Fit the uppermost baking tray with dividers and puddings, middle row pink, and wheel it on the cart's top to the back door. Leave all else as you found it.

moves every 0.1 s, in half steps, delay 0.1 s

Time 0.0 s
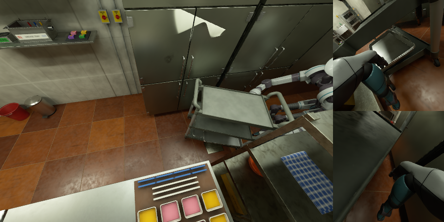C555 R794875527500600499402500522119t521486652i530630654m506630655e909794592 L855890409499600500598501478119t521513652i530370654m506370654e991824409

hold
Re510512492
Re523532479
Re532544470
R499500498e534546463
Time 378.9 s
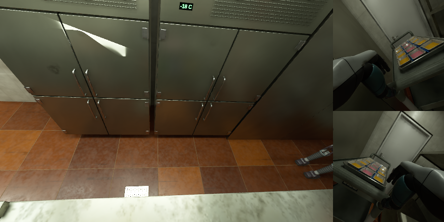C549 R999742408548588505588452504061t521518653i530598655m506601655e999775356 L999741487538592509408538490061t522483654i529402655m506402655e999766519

R417448491m500498500 L421446457e499504489
R437462494 L440462467e500504488
R473482497 L472484483
hold
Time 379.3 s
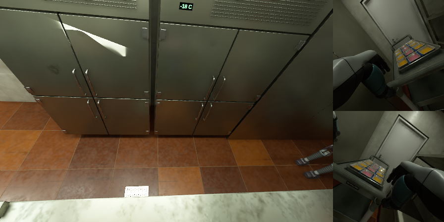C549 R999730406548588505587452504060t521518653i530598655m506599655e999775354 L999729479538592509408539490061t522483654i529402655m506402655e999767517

R505502502
hold
hold
hold
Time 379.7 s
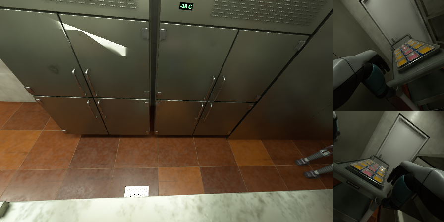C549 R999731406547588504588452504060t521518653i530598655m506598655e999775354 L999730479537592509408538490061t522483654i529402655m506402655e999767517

hold
hold
hold
hold
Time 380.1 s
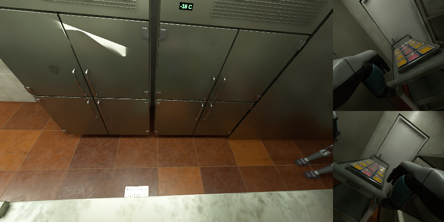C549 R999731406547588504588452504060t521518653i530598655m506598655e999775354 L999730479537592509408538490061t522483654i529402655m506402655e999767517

hold
hold
hold
hold
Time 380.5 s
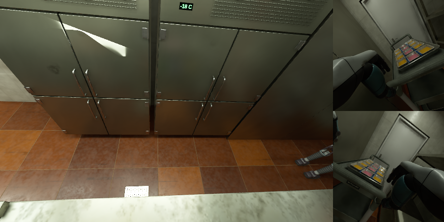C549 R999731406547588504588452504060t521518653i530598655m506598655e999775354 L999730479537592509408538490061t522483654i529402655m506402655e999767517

hold
hold
hold
hold
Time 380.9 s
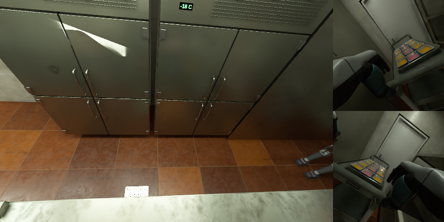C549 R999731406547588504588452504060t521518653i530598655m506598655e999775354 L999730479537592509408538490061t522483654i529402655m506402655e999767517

hold
hold
hold
hold
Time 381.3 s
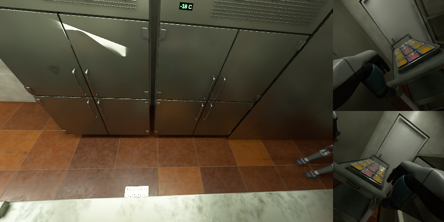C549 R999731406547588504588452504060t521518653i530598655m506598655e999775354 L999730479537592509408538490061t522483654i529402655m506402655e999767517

done
